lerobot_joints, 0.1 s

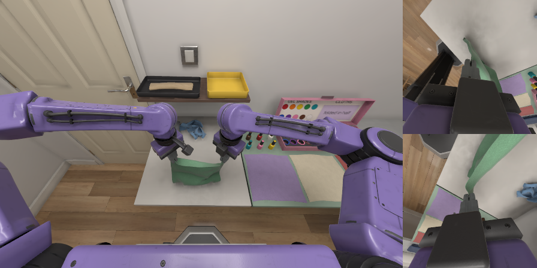R joints 94 41 94 121 -45 -116 -16, 390 -90 222, 0 0 -100, 70 71 -1, 2. L joints 130 38 58 123 -40 -84 140, 389 109 222, -1 0 -100, 69 -72 -1, 2. Torso joints 747. Base. Head 0 50. Camera 128 0 679, 64 0 -77, 0 -100 0
{"right_j1.pos": 94.2, "right_j2.pos": 41.0, "right_j3.pos": 94.3, "right_j4.pos": 121.3, "right_j5.pos": -44.7, "right_j6.pos": -116.1, "right_j7.pos": -15.8, "right_grip.pos": 2, "left_j1.pos": 130.2, "left_j2.pos": 38.2, "left_j3.pos": 58.5, "left_j4.pos": 123.0, "left_j5.pos": -40.4, "left_j6.pos": -84.3, "left_j7.pos": 139.8, "left_grip.pos": 2, "t1.pos": 747.2, "forward.pos": 0.0, "left.pos": 0.0, "turn_left.pos": 0.0, "pan.pos": -0.1, "tilt.pos": 49.9}

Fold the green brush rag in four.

{"right_j1.pos": 91.1, "right_j2.pos": 40.0, "right_j3.pos": 94.6, "right_j4.pos": 117.7, "right_j5.pos": -48.1, "right_j6.pos": -116.0, "right_j7.pos": -18.8, "right_grip.pos": 0, "left_j1.pos": 127.3, "left_j2.pos": 36.8, "left_j3.pos": 57.7, "left_j4.pos": 119.3, "left_j5.pos": -42.8, "left_j6.pos": -83.0, "left_j7.pos": 137.5, "left_grip.pos": 1, "t1.pos": 746.8, "forward.pos": 0.1, "left.pos": 0.0, "turn_left.pos": 0.0, "pan.pos": -0.1, "tilt.pos": 49.9}
